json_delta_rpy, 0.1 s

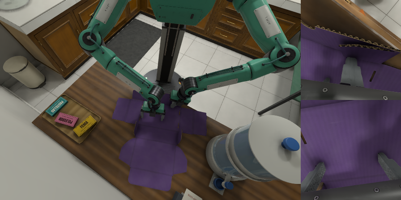R 615 -64 16, 18 0 -98, 0 100 0, 107. L 525 50 27, 11 -26 -96, 0 97 -26, 0. Base. Camera 910 -56 806, -46 -4 -89, -14 99 3

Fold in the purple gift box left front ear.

{"right": {"grip": 0.98}, "left": {"position": {"x": 12.9, "y": 13.6, "z": 6.0}, "rotation": {"roll": 0.4, "pitch": -0.3, "yaw": 0.0}}}
